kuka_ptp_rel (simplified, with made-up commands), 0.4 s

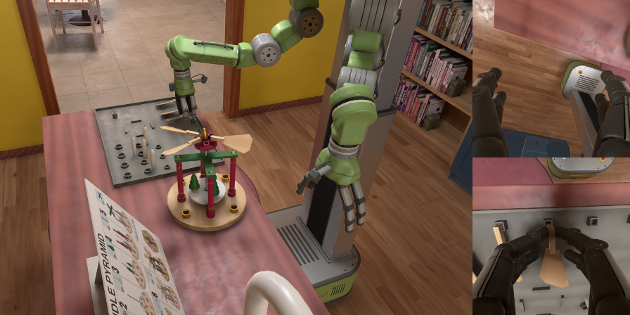R joints 12 -18 56 60 51 -131 -54, 444 -263 54, -7 7 -99, 0 100 7, 3, tips 18 -9 147, 18 11 148, -18 26 147, -18 -26 146. L joints 50 -25 96 45 65 -154 121, 334 497 236, 0 1 -100, 27 -96 -1, 126, tips 18 74 147, 18 -74 147, -18 -74 147, -18 74 147. Torso joints 795. Base. Camera 810 1034 879, -32 -72 -61, -93 38 4

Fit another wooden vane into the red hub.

R: PTP_REL {A1 -8.72, A2 -4.46, A3 13.64, A4 -2.88, A5 8.82, A6 -11.11, A7 11.31}
R: GRIP(0.0)
L: PTP_REL {A1 -0.05, A2 0.09, A3 -0.05, A4 -0.06, A5 -0.03, A6 0.02, A7 0.03}
